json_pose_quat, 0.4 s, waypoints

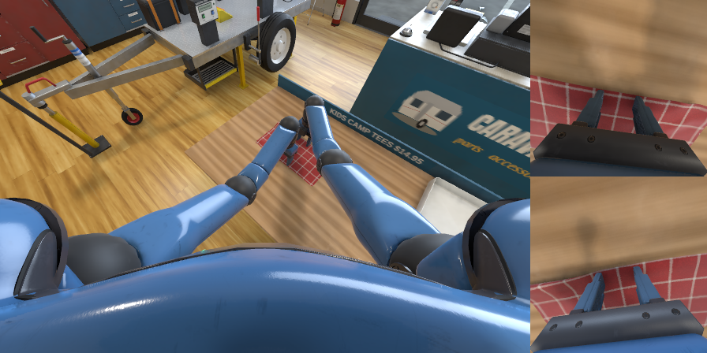R 692 -201 18, 0 0 -100, -69 -73 0, 52. L 577 -93 18, 0 0 -100, 68 73 0, 52. Base. Head 0 62. Camera 95 0 744, 47 0 -88, 0 -100 0
{"right": {"position": [0.692, -0.201, 0.018], "rotation": [0.001, 0.929, -0.370, -0.001], "gripper": 0.052}, "left": {"position": [0.577, -0.093, 0.018], "rotation": [0.001, 0.368, 0.930, -0.001], "gripper": 0.052}, "base": [0.000, 0.000, 0.000], "head": [0.001, 1.082]}

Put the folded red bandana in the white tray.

{"right": {"position": [0.692, -0.200, 0.010], "rotation": [0.001, 0.929, -0.371, 0.000]}, "left": {"position": [0.576, -0.093, 0.011]}, "base": [0.000, 0.000, 0.001]}
